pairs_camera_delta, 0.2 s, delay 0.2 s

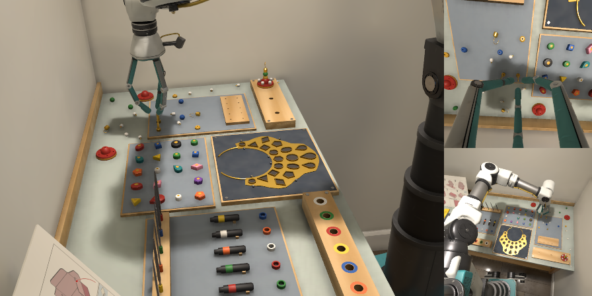R -175 -104 1288, 4 85 52, -35 50 -79, 20, tips 0 -16 200, 14 8 200, -14 8 200. Base. Camera 658, -4 -85 -53

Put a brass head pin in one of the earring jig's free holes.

position x=+2 y=+22 z=+12 grip=+1 thumb thumb_x=+0 thumb_y=+0 thumb_z=+0 index index_x=+0 index_y=+0 index_z=+0 middle middle_x=+0 middle_y=+0 middle_z=+1 | base forward=+0 left=+0 turn_left=+0.0
